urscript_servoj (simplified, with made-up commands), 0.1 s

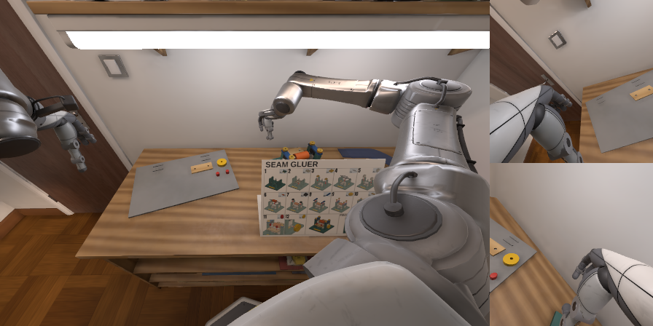R joints 55 86 -56 97 -112 56 -135, 632 -439 214, 0 0 -100, 98 -20 0, 33, tips 14 17 124, 16 85 126, 7 47 80, -11 44 71. L joints 74 57 -53 124 60 -95 77, 634 150 361, 0 0 -100, -100 0 0, 104, tips 9 10 133, 25 -112 135, 6 -113 135, -11 -113 131. Torso joints 755. Base. Head -30 44. Camera 127 -43 657, 62 -36 -70, -50 -86 0
right: servoj([0.9546, 1.4958, -0.9812, 1.6987, -1.9556, 0.9769, -2.3537])
right: rq_move(174)
right: set_thumb([0.014, 0.017, 0.124])
right: set_index([0.016, 0.085, 0.126])
right: set_middle([0.007, 0.047, 0.080])
right: set_ring([-0.011, 0.044, 0.071])
left: servoj([1.2917, 0.9867, -0.9304, 2.1583, 1.0453, -1.6532, 1.3417])
left: rq_move(0)
left: set_thumb([0.009, 0.010, 0.133])
left: set_index([0.025, -0.112, 0.135])
left: set_middle([0.006, -0.113, 0.135])
left: set_ring([-0.011, -0.113, 0.131])
set_torso([0.755])
set_base([0.000, 0.000, 0.0000])
set_head([-0.5260, 0.7728])

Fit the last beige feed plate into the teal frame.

right: servoj([0.9545, 1.4919, -0.9821, 1.6964, -1.9576, 0.9764, -2.3531])
right: rq_move(175)
set_base([0.000, 0.000, -0.0002])
